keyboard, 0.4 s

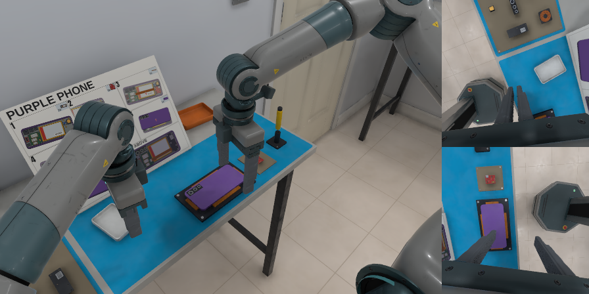R 37 568 555, 0 100 0, 52 0 -85, 96. L -176 570 402, 0 100 0, -52 0 85, 9. Base. Camera 1545, 0 66 75, 100 0 0

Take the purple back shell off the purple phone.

B 64 -74 10.2
